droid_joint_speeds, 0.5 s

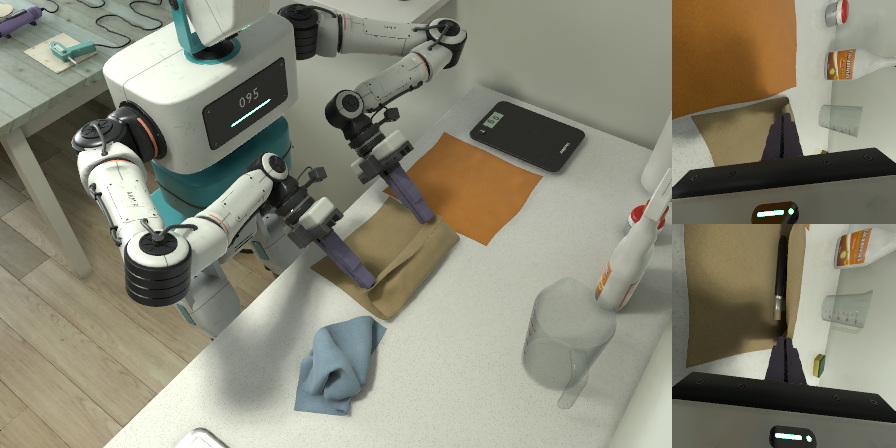R joints 97 26 -108 135 -147 92 26, 461 -59 956, 79 8 -61, 61 -4 79, 2. L joints 80 44 -94 144 -155 96 11, 455 138 958, 79 -3 -61, 61 8 79, 2. Torso joints 341. Base. Camera 864 -595 1837, -44 51 -74, 77 64 -3

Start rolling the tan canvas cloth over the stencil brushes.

[-0.03, -0.03, -0.05, 0.02, -0.09, 0.05, 0.05, 1.00, -0.02, -0.02, -0.02, 0.00, -0.05, 0.02, 0.03, 0.97, 0.000, 0.000, 0.000, 0.000]
